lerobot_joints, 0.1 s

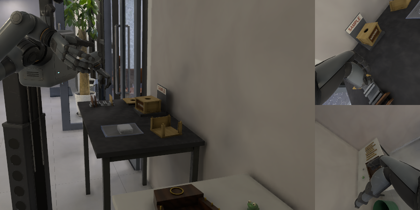R joints -29 55 68 141 -109 77 -59, 409 -372 1351, 86 44 -27, 31 -86 -40, 96, tips 17 -13 122, 29 106 123, 6 107 125, -18 107 121. L joints -34 30 73 90 65 -88 -53, 45 733 985, -14 1 -99, -96 -23 13, 14, tips 17 -31 124, 25 -62 125, 6 -62 124, -14 -62 121. Torso joints 785. Base. Camera 819 -1359 1460, -17 95 -26, 98 18 2
{"right_j1.pos": -28.6, "right_j2.pos": 54.7, "right_j3.pos": 68.4, "right_j4.pos": 140.7, "right_j5.pos": -108.5, "right_j6.pos": 76.9, "right_j7.pos": -58.9, "right_grip.pos": 100, "right_thumb_x.pos": 16.8, "right_thumb_y.pos": -12.7, "right_thumb_z.pos": 121.9, "right_index_x.pos": 29.1, "right_index_y.pos": 106.0, "right_index_z.pos": 123.5, "right_middle_x.pos": 5.6, "right_middle_y.pos": 107.0, "right_middle_z.pos": 124.6, "right_ring_x.pos": -18.0, "right_ring_y.pos": 106.8, "right_ring_z.pos": 121.1, "left_j1.pos": -33.7, "left_j2.pos": 30.4, "left_j3.pos": 73.4, "left_j4.pos": 89.5, "left_j5.pos": 64.6, "left_j6.pos": -87.8, "left_j7.pos": -52.7, "left_grip.pos": 15, "left_thumb_x.pos": 16.9, "left_thumb_y.pos": -31.5, "left_thumb_z.pos": 123.7, "left_index_x.pos": 24.9, "left_index_y.pos": -62.1, "left_index_z.pos": 124.8, "left_middle_x.pos": 5.6, "left_middle_y.pos": -62.1, "left_middle_z.pos": 124.3, "left_ring_x.pos": -13.9, "left_ring_y.pos": -62.0, "left_ring_z.pos": 120.9, "t1.pos": 784.9, "forward.pos": 0.0, "left.pos": 0.0, "turn_left.pos": 0.0}

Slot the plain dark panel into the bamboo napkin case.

{"right_j1.pos": -28.6, "right_j2.pos": 54.8, "right_j3.pos": 68.4, "right_j4.pos": 140.8, "right_j5.pos": -108.6, "right_j6.pos": 77.0, "right_j7.pos": -58.8, "right_grip.pos": 100, "right_thumb_x.pos": 16.8, "right_thumb_y.pos": -12.7, "right_thumb_z.pos": 121.9, "right_index_x.pos": 29.1, "right_index_y.pos": 105.9, "right_index_z.pos": 123.5, "right_middle_x.pos": 5.6, "right_middle_y.pos": 107.0, "right_middle_z.pos": 124.6, "right_ring_x.pos": -18.0, "right_ring_y.pos": 106.8, "right_ring_z.pos": 121.1, "left_j1.pos": -34.7, "left_j2.pos": 35.2, "left_j3.pos": 75.6, "left_j4.pos": 78.4, "left_j5.pos": 64.0, "left_j6.pos": -85.5, "left_j7.pos": -53.7, "left_grip.pos": 15, "left_thumb_x.pos": 17.0, "left_thumb_y.pos": -31.6, "left_thumb_z.pos": 123.8, "left_index_x.pos": 24.8, "left_index_y.pos": -62.2, "left_index_z.pos": 124.3, "left_middle_x.pos": 5.6, "left_middle_y.pos": -62.2, "left_middle_z.pos": 124.3, "left_ring_x.pos": -14.3, "left_ring_y.pos": -62.8, "left_ring_z.pos": 121.1, "t1.pos": 784.9, "forward.pos": 0.0, "left.pos": 0.0, "turn_left.pos": 0.0}
